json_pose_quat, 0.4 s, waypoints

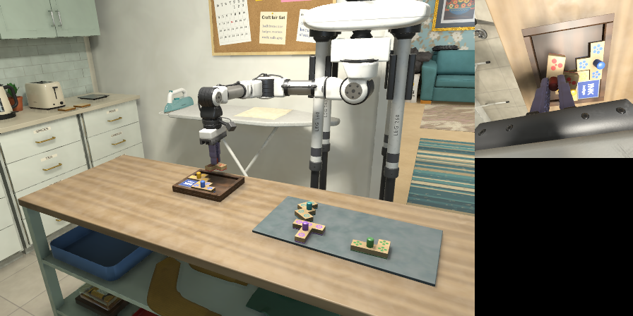R 561 -446 96, -1 1 -100, 100 -7 -1, 15. Base. Camera 1597 47 518, -87 -34 -34, -35 94 -5
{"arm": {"position": [0.561, -0.446, 0.096], "rotation": [0.007, -0.733, -0.680, -0.003], "gripper": 0.015}, "base": [0.000, 0.000, 0.000]}

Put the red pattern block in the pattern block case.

{"arm": {"position": [0.528, -0.516, 0.088], "rotation": [0.004, -0.644, -0.765, 0.002], "gripper": 0.000}}
